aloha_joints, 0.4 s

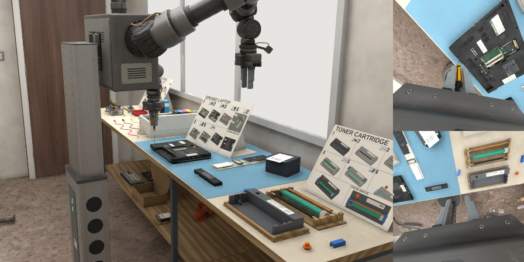R joints 128 40 -124 123 -69 20 -12, 449 -290 1242, 0 0 -100, -1 -100 0, 30. L joints 77 65 -114 115 -59 -19 -9, 362 423 958, 0 0 -100, 57 -82 0, 14. Torso joints 931. Base. Camera -498 -1609 1457, 47 85 -24, 88 -48 0
[1.341, 1.134, -1.981, 2.002, -1.029, -0.333, -0.164, 0.12, 2.237, 0.699, -2.158, 2.144, -1.197, 0.346, -0.204, 0.27, 0.931, 0.000, 0.000, 0.000]

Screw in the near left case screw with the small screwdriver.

[1.300, 1.136, -1.917, 2.001, -1.060, -0.341, 0.799, 0.00, 2.238, 0.699, -2.158, 2.144, -1.197, 0.348, -0.205, 0.27, 0.931, 0.000, 0.000, 0.000]
